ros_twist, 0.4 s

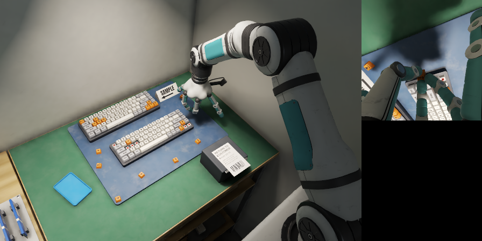R 651 -194 67, 2 2 -100, -22 98 1, 10, tips 0 -12 145, 104 -34 137, 8 10 145, -8 12 147, -104 -34 137. Base. Camera 107 383 895, 48 -45 -75, -63 -77 5

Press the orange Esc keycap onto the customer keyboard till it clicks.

twist: {linear: {x: 0.041, y: 0.265, z: 0.014}, angular: {x: 0.02, y: 0.03, z: -1.06}}
gripper: {position: 0.000}
thumb: {thumb_x: 0.000, thumb_y: 0.000, thumb_z: 0.000}
index: {index_x: -0.018, index_y: 0.006, index_z: 0.011}
middle: {middle_x: 0.000, middle_y: 0.002, middle_z: 0.000}
ring: {ring_x: 0.001, ring_y: -0.004, ring_z: -0.002}
little: {little_x: 0.020, little_y: 0.006, little_z: 0.011}
cmd_vel: {linear: {x: 0.000, y: 0.000}, angular: {z: 0.000}}
